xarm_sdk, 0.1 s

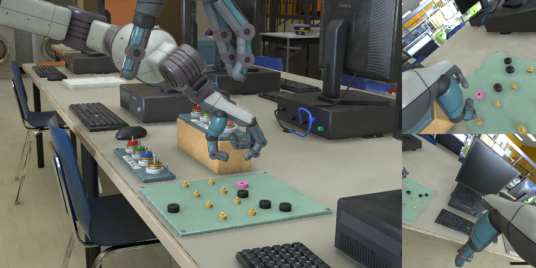R 585 -420 342, 0 0 -100, 100 0 0, 119, tips 21 -14 152, 30 130 154, 6 130 155. L 794 81 60, 4 0 -100, -100 8 -4, 18, tips 24 -31 134, 25 -85 135, 9 -54 92. Base. Camera 460 -1159 428, 19 95 -23, 98 -20 1
right.set_servo_cartesian([585.2, -420.1, 341.6, -179.9, 0.1, 90.0])
right.set_gripper_position(850)
right.move_thumb(21.3, -13.6, 151.9)
right.move_index(29.9, 129.6, 153.6)
right.move_middle(5.7, 130.2, 154.5)
left.set_servo_cartesian([794.3, 80.7, 59.6, -177.8, 0.5, -94.7])
left.set_gripper_position(130)
left.move_thumb(23.8, -30.9, 133.6)
left.move_index(25.4, -84.9, 135.1)
left.move_middle(8.6, -54.2, 92.5)
base.move(0.0, 0.0, 0.0)

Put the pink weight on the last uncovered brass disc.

right.set_servo_cartesian([585.1, -419.8, 342.1, -179.9, 0.0, 90.0])
left.set_servo_cartesian([805.7, 68.4, 41.6, -177.0, 0.5, -95.4])
left.move_thumb(23.8, -31.0, 133.6)
left.move_index(25.5, -84.7, 135.0)
left.move_middle(8.6, -54.2, 92.1)
base.move(0.0, 0.1, 0.0)
